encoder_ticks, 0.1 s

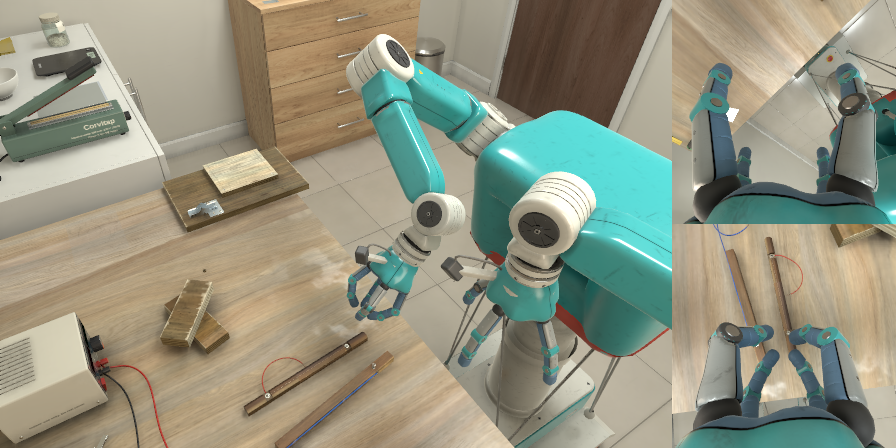R joints 133 40 -106 113 -98 67 63, 502 -68 124, 59 -7 -81, -65 -63 -42, 27, tips 0 -24 121, 17 0 120, 0 17 120, -17 0 120. L joints 124 58 -76 99 -57 100 -19, 419 149 252, 0 1 -100, 0 -100 -1, 126, tips 0 73 123, 73 0 123, 0 -73 123, -73 0 123. Torso joints 245. Camera 805 364 797, -37 -64 -67, -86 51 -1
3565,2507,839,3330,932,2811,2770,27,0,-24,121,17,0,120,0,17,120,-17,0,120,3463,2713,1178,3177,1396,3186,1832,126,0,73,123,73,0,123,0,-73,123,-73,0,123,245

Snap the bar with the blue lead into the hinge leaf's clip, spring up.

3526,2473,822,3339,799,2735,2756,40,0,-27,123,27,0,123,0,27,123,-27,0,123,3462,2713,1177,3178,1395,3184,1832,126,0,73,123,73,0,123,0,-73,123,-73,0,123,247
